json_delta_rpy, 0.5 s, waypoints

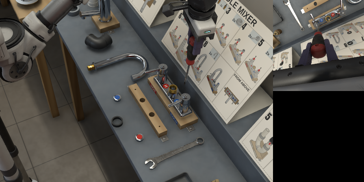R 717 -255 341, 1 4 -100, 19 98 4, 31. Base. Camera 214 -896 1108, 29 57 -77, 90 -45 0

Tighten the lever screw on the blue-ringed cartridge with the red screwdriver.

{"arm": {"position": {"x": 0.7, "y": -0.2, "z": -29.6}, "rotation": {"roll": -2.1, "pitch": -2.2, "yaw": 56.7}, "grip": 0.00}}
